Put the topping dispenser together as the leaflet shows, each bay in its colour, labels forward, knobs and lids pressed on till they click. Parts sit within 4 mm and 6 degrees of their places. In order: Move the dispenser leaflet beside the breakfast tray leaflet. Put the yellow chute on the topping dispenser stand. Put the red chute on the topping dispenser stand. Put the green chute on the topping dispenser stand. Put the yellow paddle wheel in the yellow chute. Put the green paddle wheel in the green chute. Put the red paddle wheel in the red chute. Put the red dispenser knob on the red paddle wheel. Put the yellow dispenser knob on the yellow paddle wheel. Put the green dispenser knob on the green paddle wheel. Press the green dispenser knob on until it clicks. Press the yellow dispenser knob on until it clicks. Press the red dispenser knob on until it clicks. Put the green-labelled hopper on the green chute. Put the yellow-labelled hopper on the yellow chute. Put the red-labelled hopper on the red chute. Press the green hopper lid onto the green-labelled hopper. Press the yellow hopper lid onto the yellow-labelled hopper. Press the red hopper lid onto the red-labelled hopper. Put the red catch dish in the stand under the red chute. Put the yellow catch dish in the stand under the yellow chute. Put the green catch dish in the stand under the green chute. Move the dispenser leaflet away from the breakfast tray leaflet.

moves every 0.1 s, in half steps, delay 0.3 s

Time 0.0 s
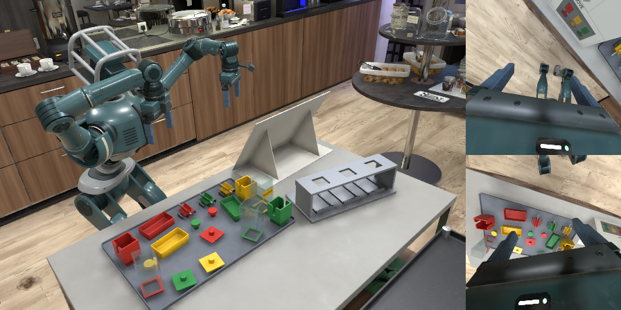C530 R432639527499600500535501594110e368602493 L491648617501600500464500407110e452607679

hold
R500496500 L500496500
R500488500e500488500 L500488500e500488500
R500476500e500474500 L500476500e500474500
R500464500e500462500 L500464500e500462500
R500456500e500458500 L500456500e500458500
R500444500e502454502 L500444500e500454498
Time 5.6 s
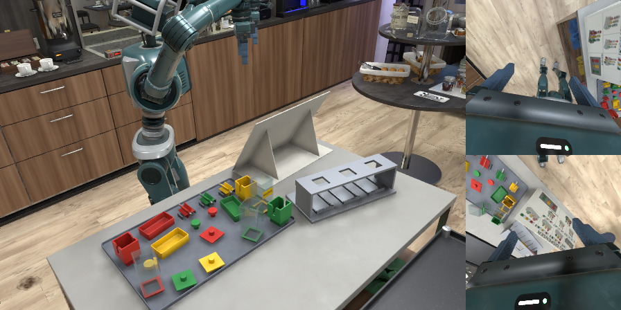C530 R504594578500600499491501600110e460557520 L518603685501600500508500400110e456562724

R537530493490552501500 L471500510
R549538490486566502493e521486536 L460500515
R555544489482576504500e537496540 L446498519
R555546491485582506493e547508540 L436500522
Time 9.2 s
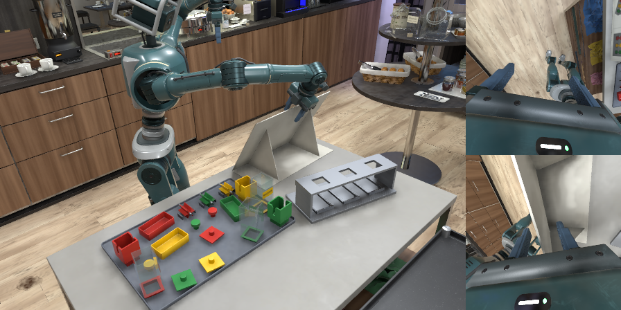C530 R548653583467586538556551435052e496594536 L478603698501600500508500400110e428577747

R500500500500500500460
R500500500500500500460
R500500500500500500461
hold
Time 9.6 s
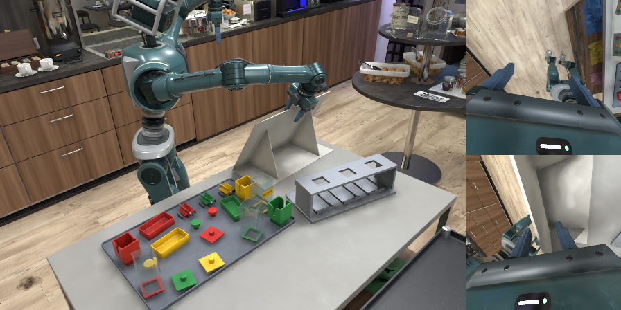C530 R548653583467586538556551435044e496594536 L478603698501600500508500400110e428577747

hold
hold
hold
hold
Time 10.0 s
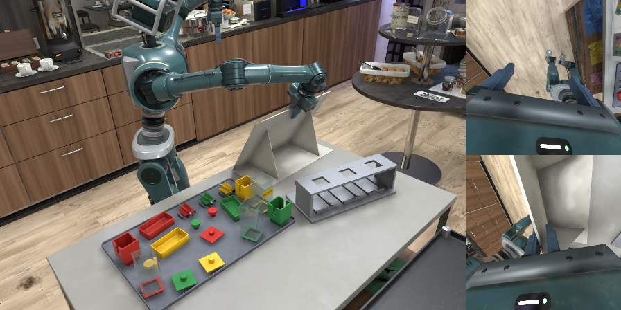C530 R548653584467586539556551435008e496594536 L478603698501600500508500400110e428577747

hold
R500484500
R500464500
R500438500
R498424500
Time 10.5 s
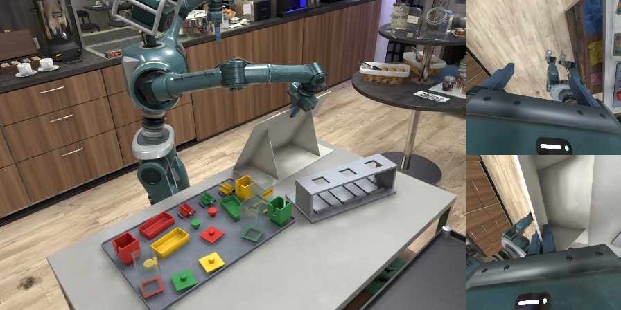C530 R548653584467586538556550434003e496594536 L478603699501600500508500400110e428577747

R498420496502504500500
R497420488502508500500
R495424474502514500500
R492426465502520500500e472462471
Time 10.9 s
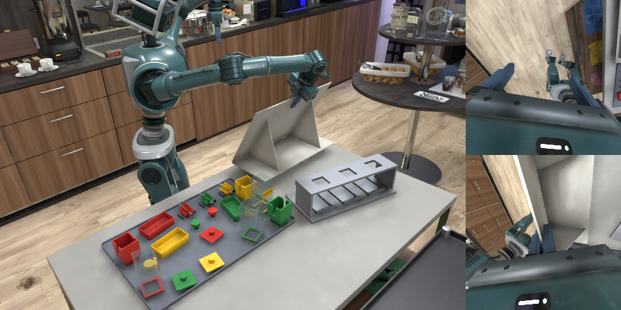C530 R547640583467586538556550434003e495590536 L478603699501600500508500400110e428577747

R487434447500530500500
R483440430500540500500
R481450412502550502500
R477458400502556502500
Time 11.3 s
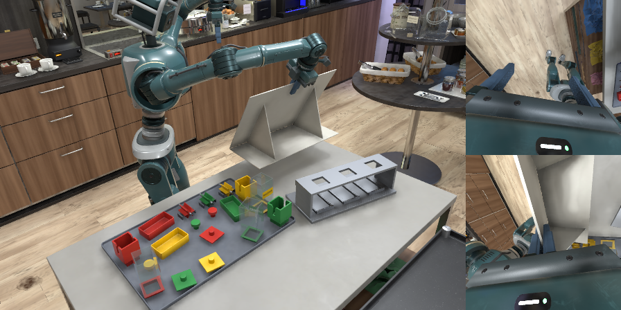C530 R546625578472586542548550428003e491583532 L478603698501600500508500400110e428577747

R477466394502558502500
R477466394502558500500e422514423
R476468392500558500500e427526431
R476466392500558500500e432532440
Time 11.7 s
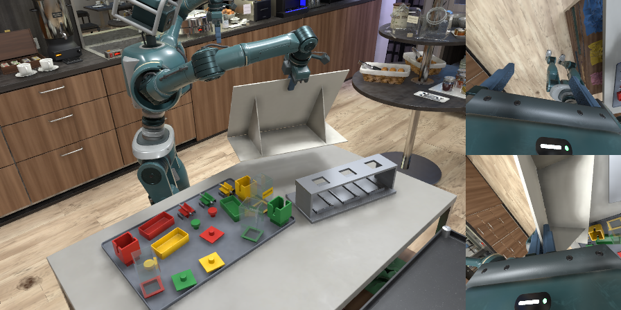C530 R543616559489586549518550415003e478578517 L478603698501600500508500400110e428577747

R476468392502560502500e435528450
R476468392504560501500e438524459
R476468390502558500500e445528467
R476470388500558500500e454532472
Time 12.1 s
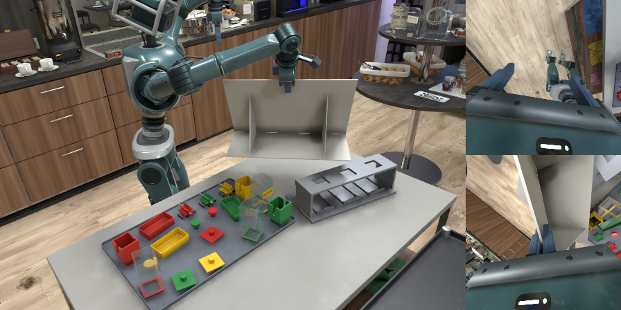C530 R538609536511587548481550415003e463583502 L478603698501600500508500400110e428577747

R476472390502558500500
R474478390502558500500
R474482388502560500500
R474486388502560500500
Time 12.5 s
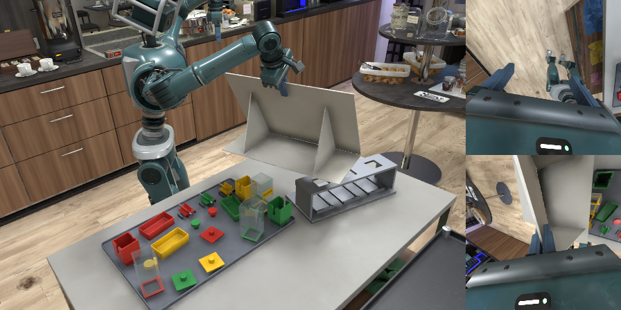C530 R534603513530587539447550431003e451589494 L478603698501600500508500400110e428577747

R474490386500558500500
R474496386500558500500
R472498387500558500500
R472498387500558500500
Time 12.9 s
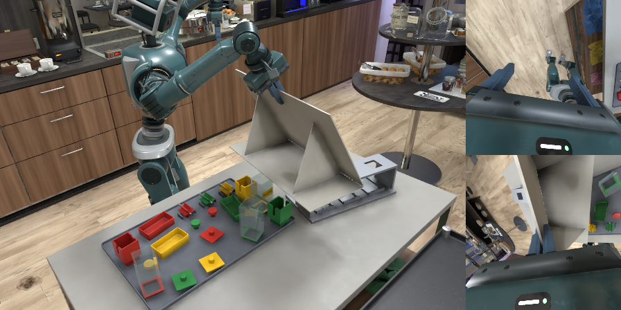C530 R529600490544587523423550461003e444594490 L478603698501600500508500400110e428577747

R469498385500560500500
R470498387500560498500
R467498385500560498500
R467496385500558500500
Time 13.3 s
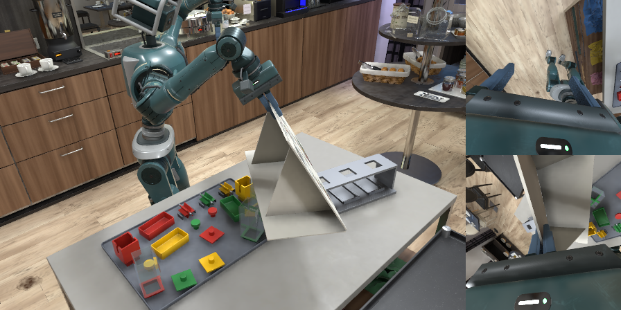C530 R523599465549587503413549496003e441597489 L478603698501600500508500400110e428577747

R468498387498558500500
R468502389498558500500
R468522389498558500500
R471546397498554500500
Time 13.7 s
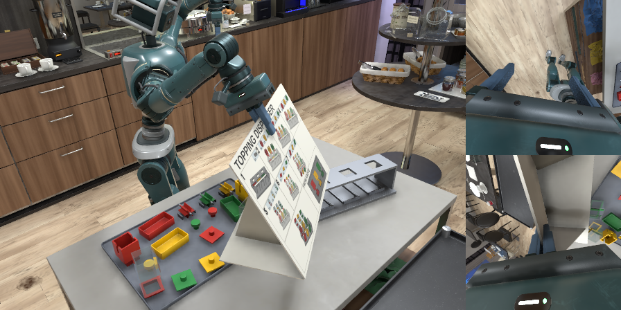C530 R516600441546587483420549533003e442595490 L478603698501600500508500400110e428577747

R476580420496542500500
R486602451498526500500
R493620477498512500500
R499614492
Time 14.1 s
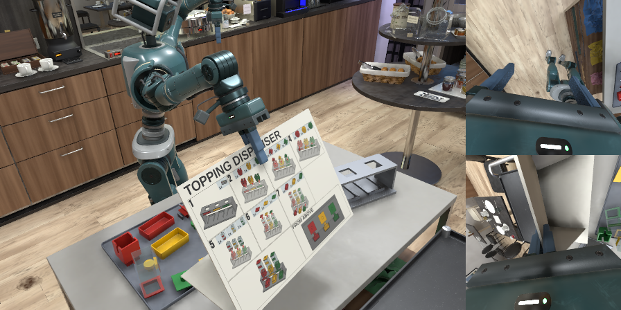C530 R510607419535587465440549562003e449590493 L478603698501600500508500400110e428577747

R500572502
R500524504
hold
hold
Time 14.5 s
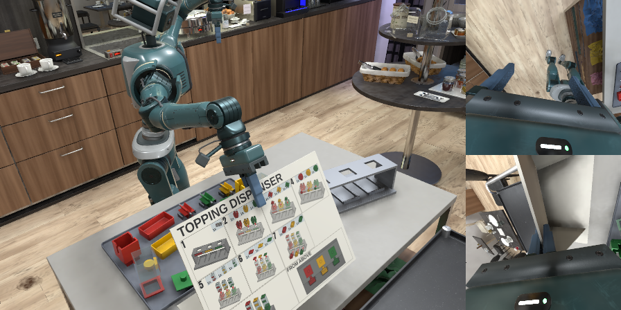C530 R509631414532587462445550567003e442603489 L478603698501600500508500400110e428577747

hold
hold
R500534500
R500568500
R498576498
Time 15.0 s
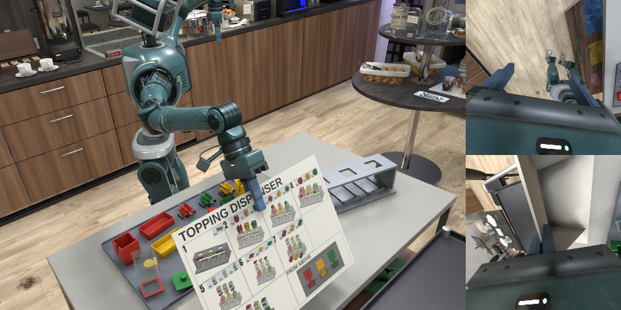C530 R509632415532587462445550567003e441604488 L478603698501600500508500400110e428577747

R500554500
R500534502
R500520502
R500508500
